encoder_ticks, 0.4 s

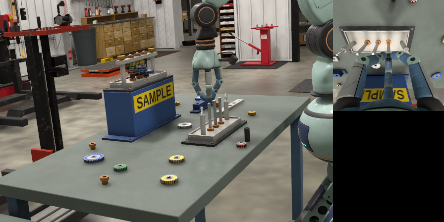R joints -12 9 124 -3 39 -22, 360 81 132, 0 0 -100, 81 59 0, 9, tips 0 -13 146, 11 7 146, -11 6 146. Torso joints 272. Base. Camera 314 1521 438, 12 -96 -23, -99 -11 -8
1907,2149,3454,2018,2497,1802,9,0,-13,146,11,7,146,-11,6,146,272,0,0,2048

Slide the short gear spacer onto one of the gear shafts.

1907,2183,3466,2016,2452,1804,0,0,3,137,-7,-4,134,8,-7,133,272,0,0,2048
